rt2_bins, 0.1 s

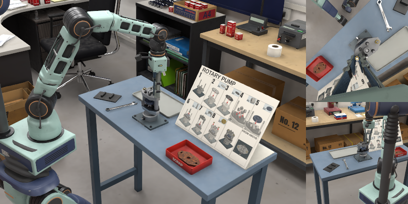R 460 -252 170, 0 1 -100, 64 77 0, 13. Base. Camera -782 -1147 981, 70 52 -49, 60 -80 2

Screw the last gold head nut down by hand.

0 128 128 128 128 128 91 243 128 128 128
